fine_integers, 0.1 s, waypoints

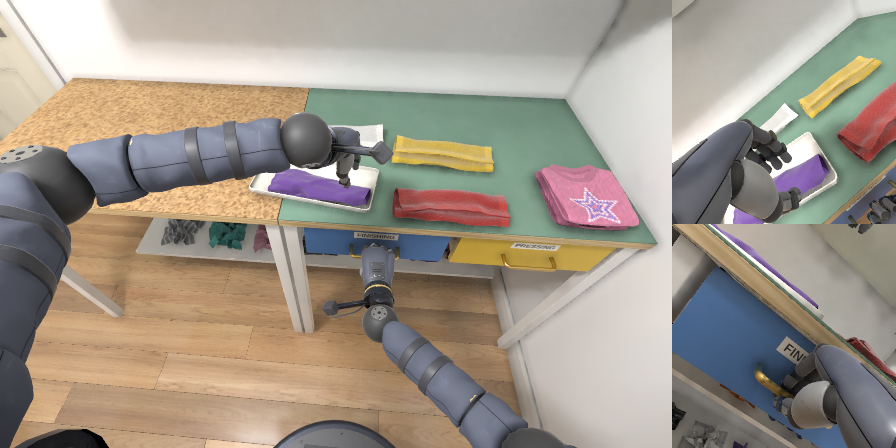R 578 -36 690, 64 3 -77, 77 4 64, 0, tips 15 44 123, 19 52 125, 4 47 123, -13 49 122, -28 57 110. L 608 21 951, 15 -12 -98, -97 20 -17, 31, tips 15 -24 124, 21 -69 125, 4 -69 126, -12 -70 121, -28 -72 110. Base. Head 5 52. Camera 126 7 1401, 61 5 -79, 9 -100 0
57814,-3605,69024,17789,18663,6719,0,1464,4383,12323,1912,5181,12484,430,4739,12344,-1311,4918,12192,-2810,5700,10967,60766,2087,95141,-19416,23985,-2908,3061,1500,-2380,12421,2077,-6946,12537,368,-6936,12559,-1228,-6971,12149,-2757,-7210,10959,0,0,0,863,9064

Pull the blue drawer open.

56845,-3691,69015,17890,18575,6772,0,1881,7476,10626,1974,3345,11614,484,4102,11968,-1160,4510,11983,-2679,5247,10902,60717,2050,95213,-19410,23980,-2910,3072,1479,-2332,12468,2073,-6972,12539,359,-6907,12500,-1289,-7003,12110,-2758,-7225,10960,-26,0,-6,751,8994
